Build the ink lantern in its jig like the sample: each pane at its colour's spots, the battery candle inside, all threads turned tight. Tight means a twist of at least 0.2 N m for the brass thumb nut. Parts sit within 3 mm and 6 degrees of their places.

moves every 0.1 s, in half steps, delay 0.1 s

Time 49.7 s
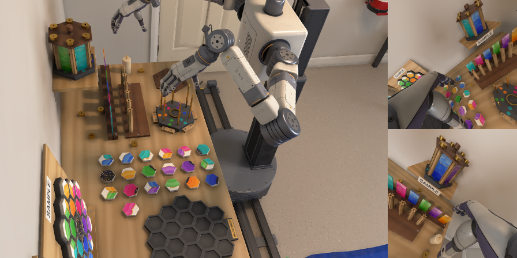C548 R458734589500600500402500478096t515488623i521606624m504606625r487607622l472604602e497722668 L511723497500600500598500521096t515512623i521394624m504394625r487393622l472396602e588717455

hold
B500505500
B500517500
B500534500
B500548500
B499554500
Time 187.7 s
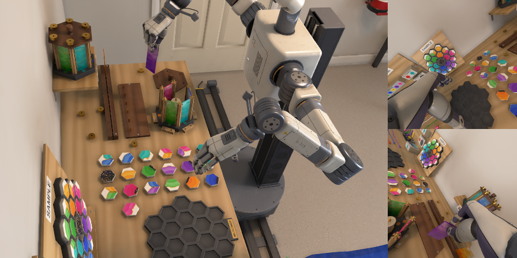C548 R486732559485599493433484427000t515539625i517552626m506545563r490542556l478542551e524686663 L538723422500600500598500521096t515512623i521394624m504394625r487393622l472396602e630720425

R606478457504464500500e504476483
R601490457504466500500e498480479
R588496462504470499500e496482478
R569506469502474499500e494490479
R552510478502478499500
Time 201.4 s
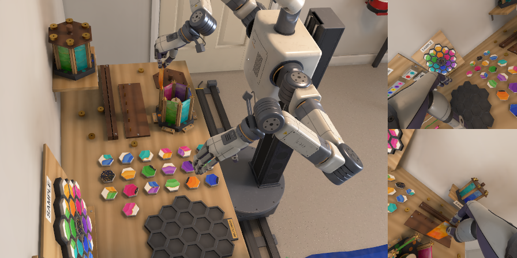C548 R495729532486599507402487484000t516539624i517553626m506545563r490543556l478542551e519671616 L538723422500600500598500521096t515512623i521394624m504394625r487393622l472396602e629720425

R511516489502500499500
hold
R500506500
hold
hold
hold
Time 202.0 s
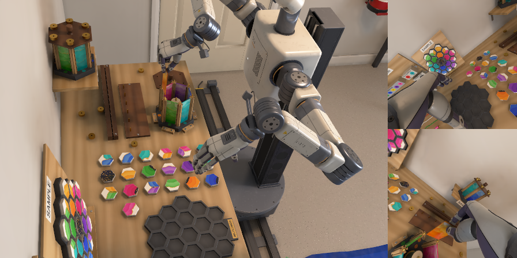C548 R497731529486599508402487484000t516539624i517553626m506545563r490543556l478542551e519671612 L538722422500600500598500521096t515512623i521394624m504394625r487393622l472396602e629720425

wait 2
R499502503500506500500
R498504505500510500500
R497508503500508500500
R498512501
R500516500e500500496
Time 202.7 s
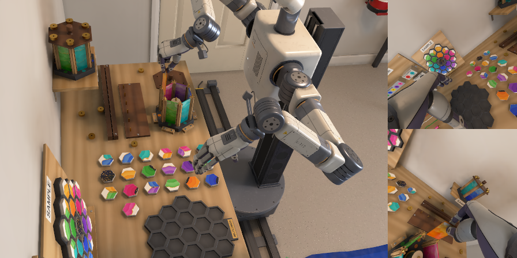C548 R497732530486599508402487488000t516539624i517553626m506545563r490543556l478542551e519672611 L538722422500600500598500521096t515512623i521394624m504394625r487393622l472396602e630720425

R500516500
R500512500
R500508500
R500506500
R500506500
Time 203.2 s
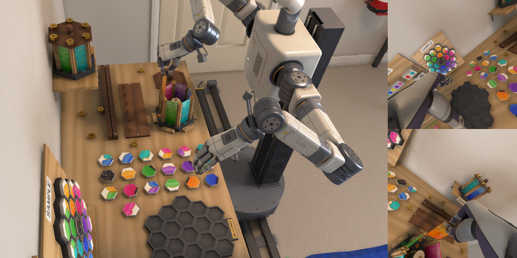C548 R497736530486599508402487488000t516539624i517553626m506545563r490543556l478542551e519672610 L538722422500600500598500521096t515512623i521394624m504394625r487393622l472396602e630720425

hold
R501502497
hold
Rt503509497i500492497
hold
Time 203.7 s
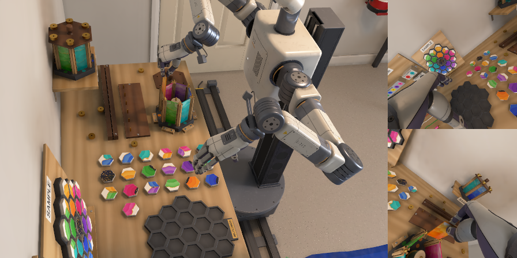C548 R497736530486599508402487488000t516539624i517553626m506545563r490543556l478542551e518673610 L538722422500600500598500521096t515512623i521394624m504394625r487393622l472396602e630720425

hold
hold
R500502500
R500504500500498500500
R500506500
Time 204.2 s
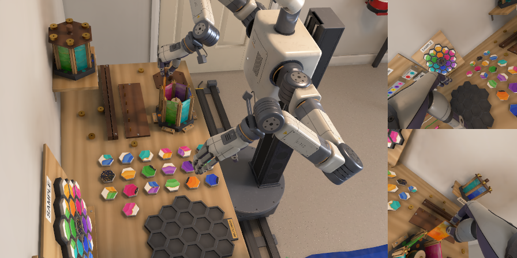C548 R497736530486599508402487488000t516540624i516553626m506545563r490543556l478542551e518673610 L538722422500600500598500521096t515512623i521394624m504394625r487393622l472396602e630720425

hold
R500504500
hold
hold
hold
hold
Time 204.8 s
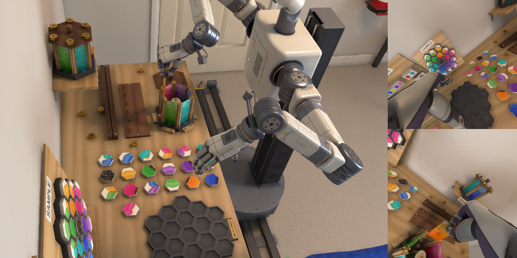C548 R497737529486599508402487487000t516540624i516553626m506545563r490543556l478542551e518673610 L538722422500600500598500521096t515512623i521394624m504394625r487393622l472396602e630720425

R500500500
R500498500t501508497
R500496500
hold
R500498500
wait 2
R498500501500492500500
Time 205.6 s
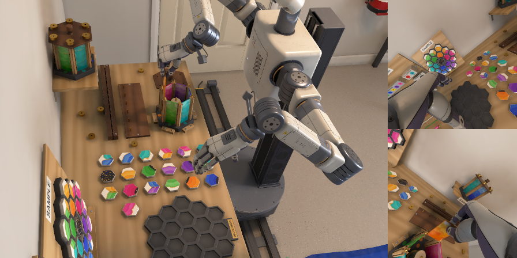C548 R497737529486599508402487487000t516539624i516553626m506545563r490543556l478542551e518673610 L538722422500600500598500521096t515512623i521394624m504394625r487393622l472396602e630720425

R496500500500486500500
R496500501500488500500
R498500501500494500500
hold
hold
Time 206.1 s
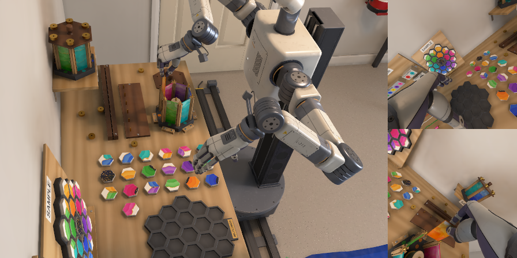C548 R496737530486599507403487480000t516539624i516553626m506545563r490543556l478542551e518673612 L538722422500600500598500521096t515512623i521394624m504394625r487393622l472396602e630720425

hold
hold
R500500500500498500500
hold
R500502500
R500504500
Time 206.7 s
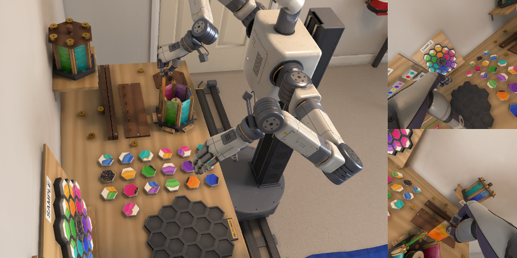C548 R496737529485599507403487479000t516539624i516553626m506545563r490543556l478542551e517674612 L538722422500600500598500521096t515512623i521394624m504394625r487393622l472396602e630720425

R500506500
R500506500t501509497i502491496
hold
hold
hold
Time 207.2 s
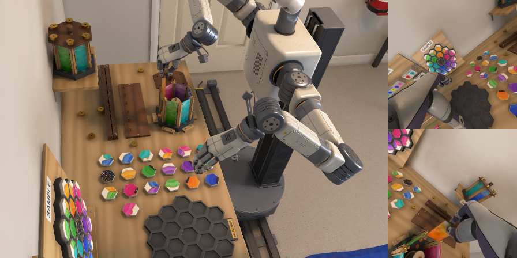C548 R496738529486599507403487479000t516540624i517553625m506545563r490543556l478542551e517674612 L538722422500600500598500521096t515512623i521394624m504394625r487393622l472396602e630720425

hold
hold
R500506506494500500500
R501516515487502501500
R501528519485502501500
R501538515488502502500e490514519
